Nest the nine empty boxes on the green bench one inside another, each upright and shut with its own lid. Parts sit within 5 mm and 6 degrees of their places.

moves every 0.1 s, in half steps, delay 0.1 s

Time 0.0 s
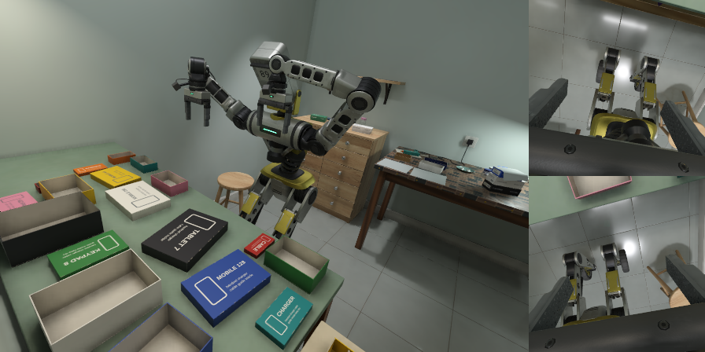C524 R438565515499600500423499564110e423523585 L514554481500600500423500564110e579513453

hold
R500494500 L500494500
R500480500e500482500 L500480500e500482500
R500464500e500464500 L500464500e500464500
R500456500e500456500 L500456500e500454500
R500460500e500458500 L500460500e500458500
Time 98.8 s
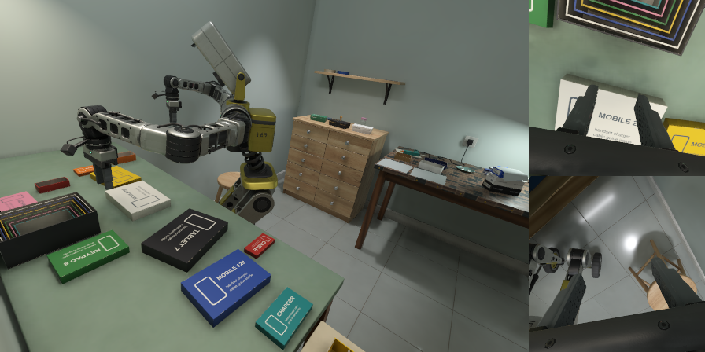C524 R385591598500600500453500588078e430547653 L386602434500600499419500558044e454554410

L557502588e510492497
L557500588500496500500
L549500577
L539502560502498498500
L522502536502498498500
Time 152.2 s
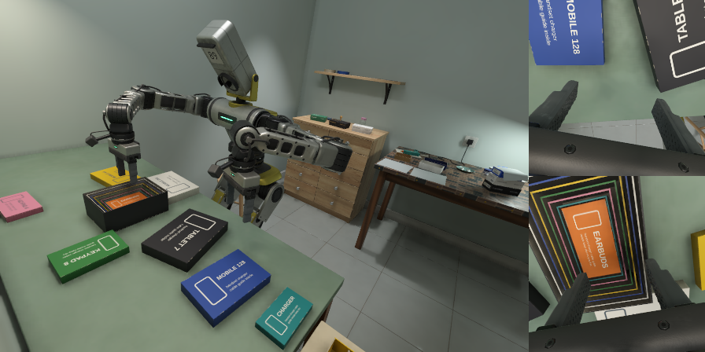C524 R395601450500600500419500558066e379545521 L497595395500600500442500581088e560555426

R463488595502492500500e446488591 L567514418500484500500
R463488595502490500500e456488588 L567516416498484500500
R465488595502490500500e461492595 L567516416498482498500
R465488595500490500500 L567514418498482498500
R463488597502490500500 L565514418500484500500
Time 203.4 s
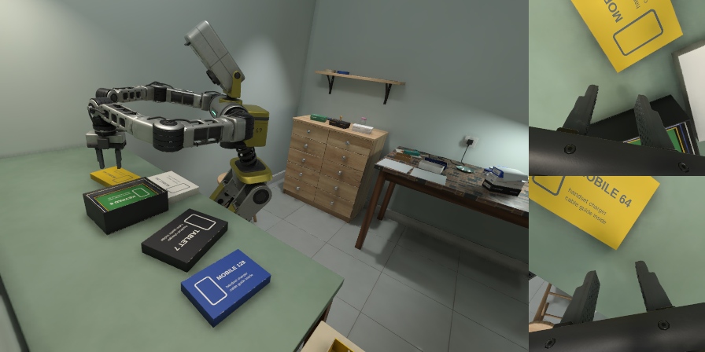C524 R349603513500600500403500476043e373549581 L371603466500600500597500524044e435556435

hold
R502528496 L498526504
R503558494e499522494 L497556508
R503582492e499536490 L497580510
R501584492e499538492 L497584510
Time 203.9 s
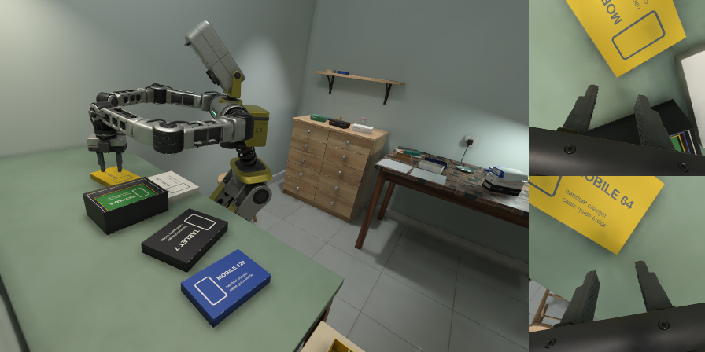C524 R349611512500600500403500476043e373554580 L371611467500600500597500524044e435561436

R502570496 L499570506
R502548498 L500550502
R500522500 L500522500
hold
hold
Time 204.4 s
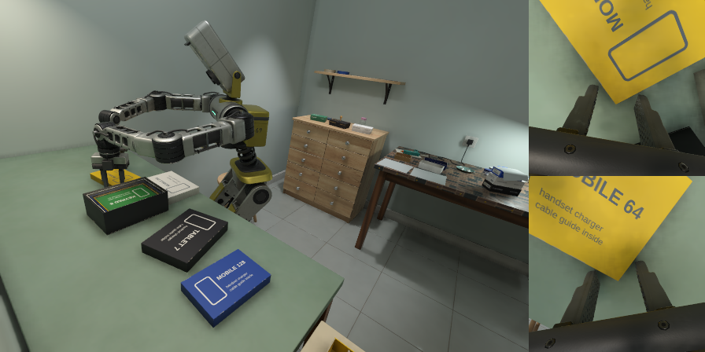C524 R350624512500600500403500476043e373559579 L370624468500600500597500524044e435567436

R500500500
hold
R501500494 L499500506
R503500488 L497500510
R503500490 L497500510
R502498496
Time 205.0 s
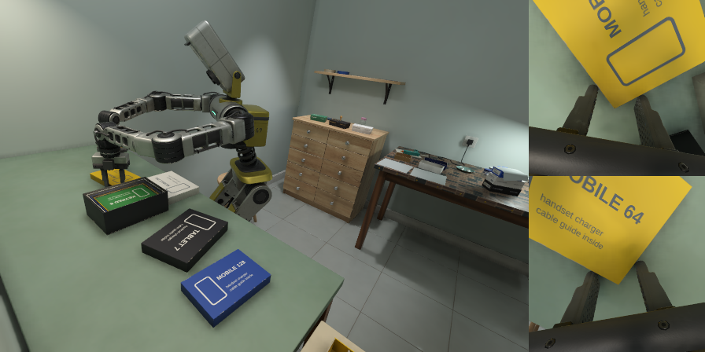C524 R350624510500600500403500476044e373559578 L370624470500600500597500524044e435567437

R502494496 L500494504
R502484496 L500484504502500500500
R504462498 L498462502
R504442498 L498442502
R502428498 L498428502
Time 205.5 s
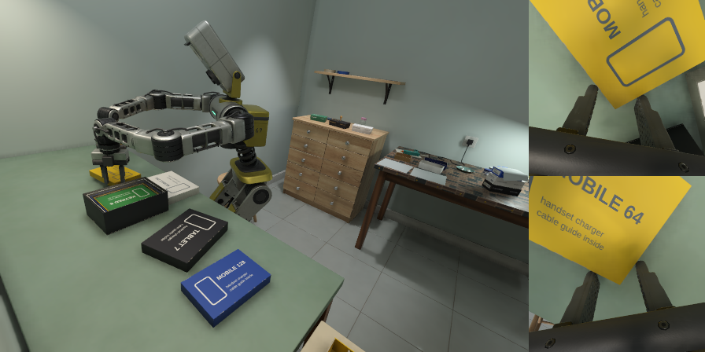C524 R350617510499600501403499476044e373556578 L370617470500600500597500524044e434564437

R502424498 L498424504
R495426505498494498500e501460506 L497426512500496500500e492462503
R487432514498490498500e499474506 L497432525500490500500e487460512
R475446527500482500500e500472518 L493446545502482500497
R464464536500476500500 L491462561502476500500
